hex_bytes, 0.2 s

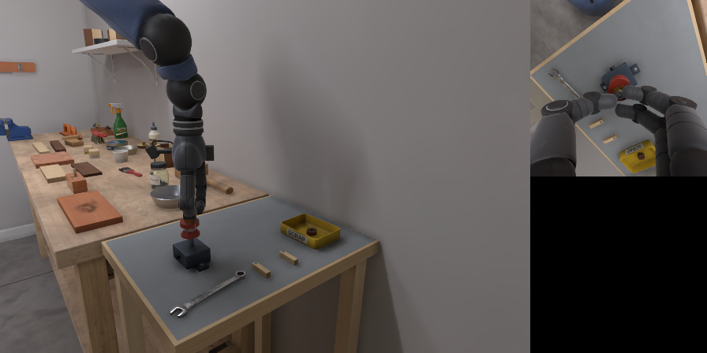R -155 293 673, -1 100 -1, -8 1 100, 1, tips 0 -13 158, 15 15 161, -15 6 158. Base. Camera 405, 0 29 96, 100 -1 0

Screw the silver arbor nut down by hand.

80B7E88017EC808BDAFFF8007BB82180085B838800800800800800800
